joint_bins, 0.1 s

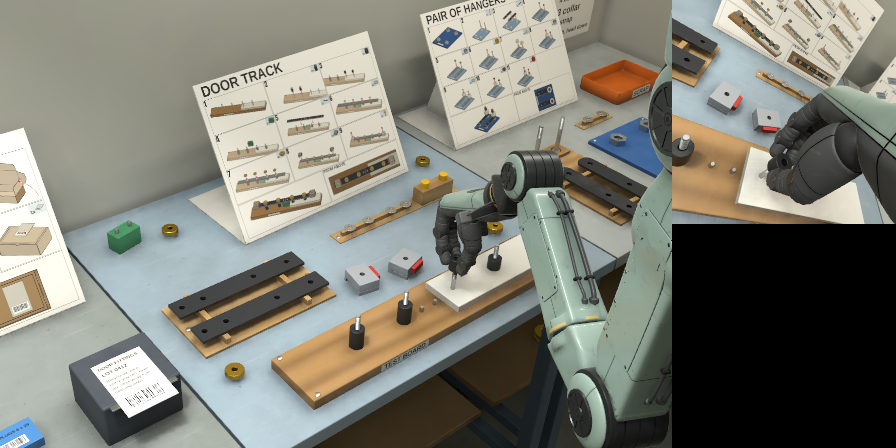R joints 16 -2 121 7 -83 -10, 533 -88 946, 0 0 -100, 100 -9 0, 14, tips 20 38 149, 31 71 150, 8 71 151, -13 51 67. Torso joints 736. Base. Camera -361 664 1812, 71 -41 -57, -48 -88 4

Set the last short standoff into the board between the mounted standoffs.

128 127 124 128 133 128 0 128 128 128 128 128 128 128 128 128 128 128 128 128 128 128 128
